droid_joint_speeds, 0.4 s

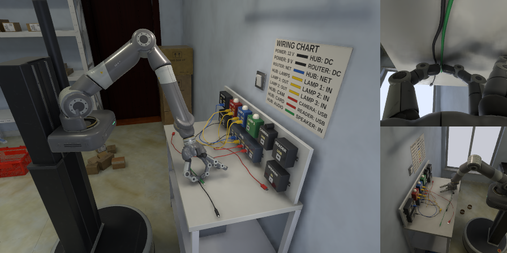R joints -32 51 -34 118 -24 5 6, 590 -98 10, 27 -42 -87, 89 46 6, 2, tips 0 -19 157, 30 123 159, 0 6 161, -30 122 159. Torso joints 779. Camera 507 -860 671, 4 89 -45, 100 -4 -1

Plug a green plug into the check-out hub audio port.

[-0.01, -0.23, -0.02, 0.06, -0.08, 0.16, -0.12, 1.00, 0.000, 0.012, -0.006, 0.000, -0.028, 0.019, 0.000, -0.014, -0.009, 0.000, -0.028, 0.021, 0.001]
